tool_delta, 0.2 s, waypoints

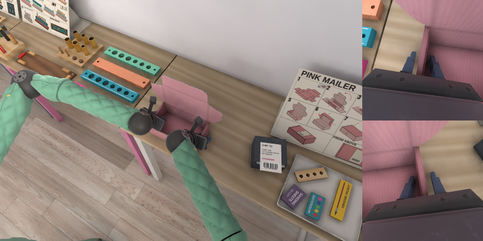R 34 928 471, 45 76 46, 85 -21 -49, 40. L -161 929 585, 18 76 62, 84 20 -50, 35. Base. Camera 959, -6 86 51, 100 7 0

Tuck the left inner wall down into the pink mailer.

R503503460500502500500 L497498483495502494495 B500500500
